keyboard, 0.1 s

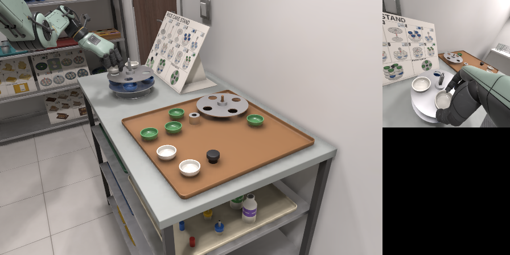R -339 440 1248, 17 94 30, 88 -1 -48, 32, tips 19 21 149, 19 90 150, 8 53 76, -13 52 67. Base. Camera 562, -2 51 86, 100 3 0

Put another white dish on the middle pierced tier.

> f1 x15
